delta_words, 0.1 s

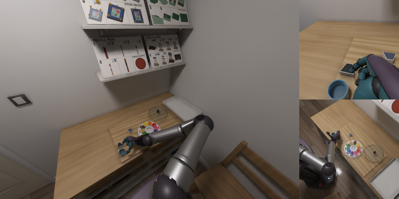R -190 757 404, -55 77 -33, -51 0 86, 47, tips 15 4 124, 15 90 125, 6 43 74, -10 40 66, -21 40 59. Base. Camera 831, 0 59 81, 100 0 0

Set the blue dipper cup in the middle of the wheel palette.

R left 3 down 5 near 2 tipaway 0 close 5t500505500i500494500m500500500r500501500l500500500 B500500500
